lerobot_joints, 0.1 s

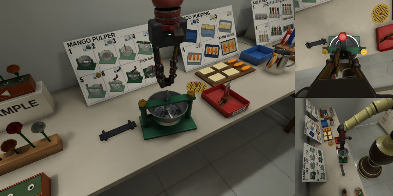R joints 3 16 27 83 1 54 4, 640 -28 213, 1 1 -100, -13 -99 -1, 25. Torso joints 255. Base. Camera 256 168 506, 72 -24 -65, -37 -93 -7
{"j1.pos": 2.9, "j2.pos": 15.6, "j3.pos": 26.6, "j4.pos": 83.1, "j5.pos": 0.5, "j6.pos": 53.9, "j7.pos": 4.4, "grip.pos": 19, "t1.pos": 255.0, "forward.pos": 0.0, "left.pos": 0.0, "turn_left.pos": 0.0}

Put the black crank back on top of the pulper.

{"j1.pos": 2.9, "j2.pos": 15.5, "j3.pos": 26.8, "j4.pos": 83.2, "j5.pos": 0.5, "j6.pos": 53.7, "j7.pos": 4.4, "grip.pos": 13, "t1.pos": 255.0, "forward.pos": 0.0, "left.pos": 0.1, "turn_left.pos": 0.0}
